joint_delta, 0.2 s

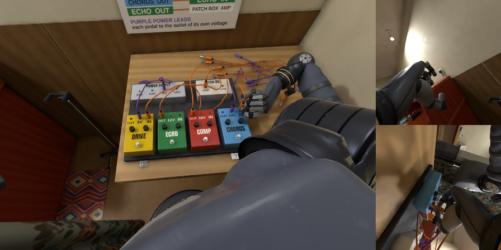R joints -33 42 44 108 126 -109 -159, 271 -363 83, 59 70 -41, -76 65 1, 2, tips 18 34 106, 18 57 108, 6 45 62, -10 43 55, -22 42 50. L joints -5 42 1 139 -10 -41 49, 521 286 226, 86 0 -51, -51 0 -86, 33, tips 16 -14 110, 15 -80 110, 6 -43 74, -10 -40 66, -21 -39 60. Torso joints 655. Base. Head -35 60. Camera 103 -37 529, 40 -29 -87, -58 -82 0

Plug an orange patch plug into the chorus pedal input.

R486514486490502518477498t502515492i503485490m500500500r500500500l500500500 L504500497499500498499499t500500500i500500500m500500500r500500499l500500500 B500500500
